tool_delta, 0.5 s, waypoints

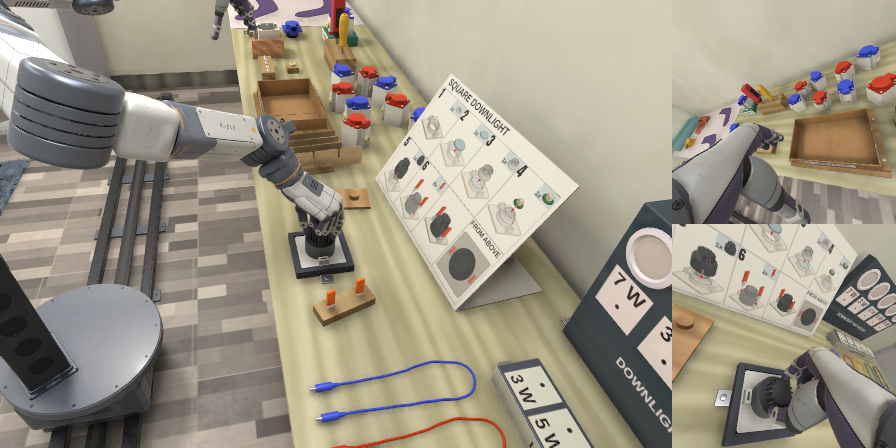R -3 601 649, 0 100 0, 98 0 -21, 22, tips 15 21 124, 15 72 125, 7 45 63, -10 43 56, -22 42 50. L -242 412 1192, 0 100 0, -68 0 -73, 96, tips 15 12 123, 21 -106 124, 4 -106 125, -13 -107 122, -28 -104 102. Base. Camera 1468, 3 67 75, 100 -4 0

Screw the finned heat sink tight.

R500500501500499631485t502521495i502479495m500500500r500500500l500500500 L501500500 B500500500
